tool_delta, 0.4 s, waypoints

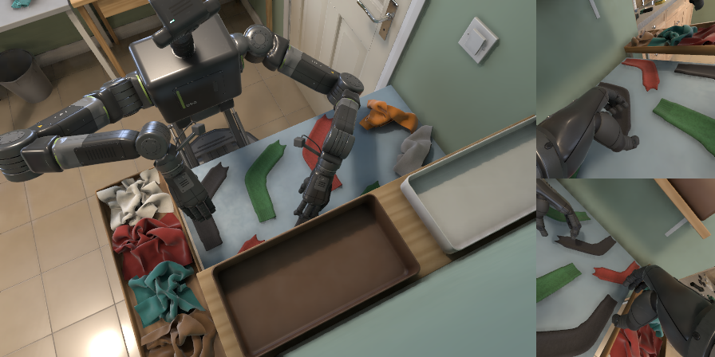R -201 840 300, 0 100 0, 59 0 -81, 60, tips 15 10 125, 21 84 126, 4 85 125, -12 85 122, -26 83 111. L 70 959 336, -33 94 -3, 18 9 98, 60, tips 15 -10 125, 21 -84 126, 4 -85 125, -12 -85 122, -27 -83 111. Base. Camera 1043, -3 92 40, 100 3 0

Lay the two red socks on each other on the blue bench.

R499500500500500500501t500500500i500501500m500500500r500500500l499503499 L585431515484465533501t500500500i500499500m500500500r500500500l500496498 B500500500
